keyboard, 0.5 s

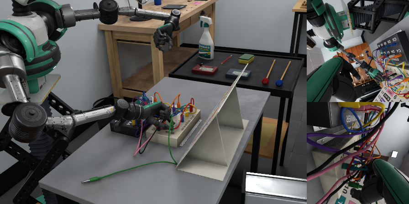R 21 667 1087, 81 54 -24, 32 -6 95, 9, tips 15 30 125, 15 64 126, 6 44 71, -10 40 66, -21 39 59. L 25 475 1450, 24 43 -87, 96 1 27, 8, tips 15 -30 124, 15 -63 125, 6 -43 74, -10 -40 66, -22 -39 59. Base. Camera 1550, -3 46 89, 100 7 0

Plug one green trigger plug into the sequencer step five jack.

R> d1 r4 s3 k2 j5 x1 thumb 0 1 0 index 1 -2 -1 middle 0 0 1
